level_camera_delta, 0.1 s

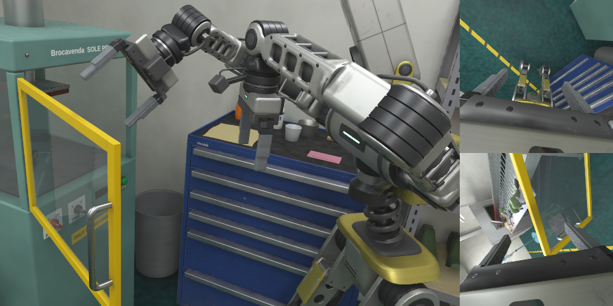R -199 189 699, -62 64 -44, 53 76 37, 110. L 69 265 704, 0 100 5, -22 -5 97, 110. Camera 1436, 4 36 93, 99 -10 0

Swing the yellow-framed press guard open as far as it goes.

done
